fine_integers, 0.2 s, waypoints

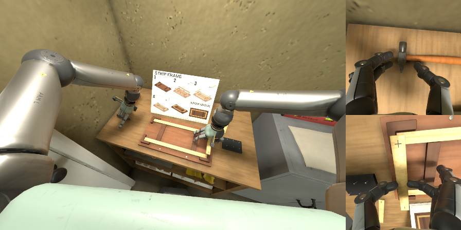R 442 -177 61, -1 0 -100, 21 98 0, 16, tips 0 -19 129, 23 78 144, 0 14 130, -23 89 140. L 595 369 63, 9 49 -87, 98 -20 -1, 46, tips 0 33 145, 23 -31 147, 0 -31 146, -23 -103 129. Base. Head 5 52. Camera 131 6 674, 62 5 -79, 8 -100 0
44184,-17732,6117,-3346,-31183,-47,1620,0,-1943,12851,2303,7824,14441,0,1447,13045,-2303,8894,14010,59494,36874,6279,-21367,-17315,-5601,4571,0,3254,14489,2303,-3085,14652,0,-3086,14639,-2303,-10287,12894,0,0,0,815,9014

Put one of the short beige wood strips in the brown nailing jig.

43355,-16738,4754,-3349,-31180,-55,186,0,-1126,12459,2303,7837,14430,0,157,12364,-2303,8969,13947,59505,36893,6268,-21365,-17310,-5604,4619,0,3292,14496,2303,-3121,14658,0,-3122,14646,-2303,-10279,12903,-16,29,-3,868,8989
